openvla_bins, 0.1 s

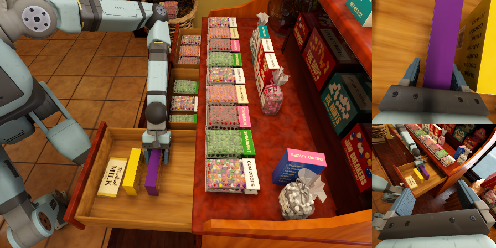R -369 157 258, 68 -25 69, 73 20 -65, 94. L -104 129 809, -1 96 28, -100 -3 7, 58. Camera 1443, -4 -62 -79

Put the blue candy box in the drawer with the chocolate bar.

128 128 128 128 128 128 255 128 125 124 128 128 128 156
